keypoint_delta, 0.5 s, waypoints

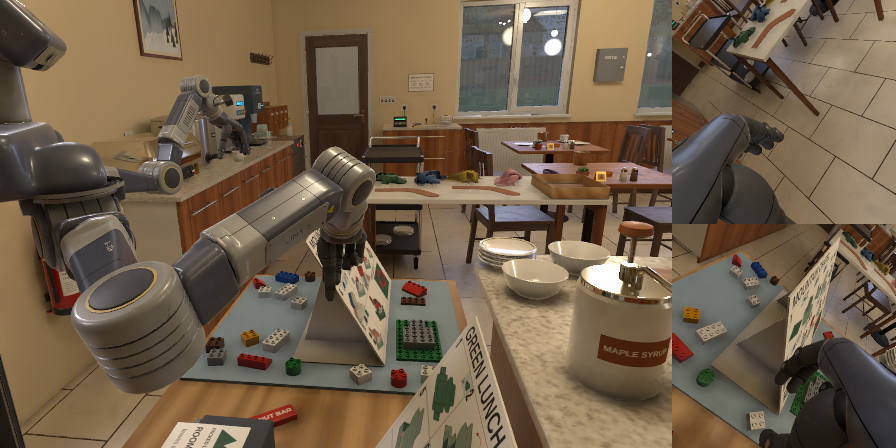R -17 317 703, -6 100 2, 4 -2 100, 45, tips 15 16 124, 24 76 125, 6 77 125, -10 40 66, -22 39 60. L -338 190 1471, 0 100 0, -55 0 -83, 96, tips 15 12 123, 21 -106 124, 4 -106 125, -13 -107 122, -28 -104 102. Base. Camera 548, -1 29 96, 100 3 0

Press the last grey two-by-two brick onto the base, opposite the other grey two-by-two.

R369526522540500508471501480t500500500m500500500r500501499l500500500 L500500500 B500500500
